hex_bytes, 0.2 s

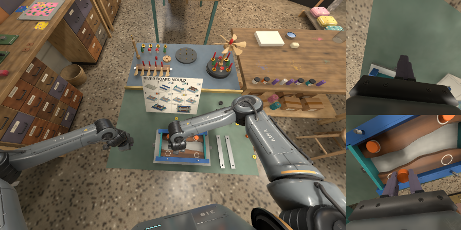R 25 772 93, 0 100 0, 97 0 -23, 29. L -272 754 115, 0 100 0, -21 0 98, 0. Base. Head -12 67. Camera 1706, 0 92 39, 100 0 0

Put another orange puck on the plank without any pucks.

6EC69D8117FD7FE689FFF800800800800800800FFC800800800800800
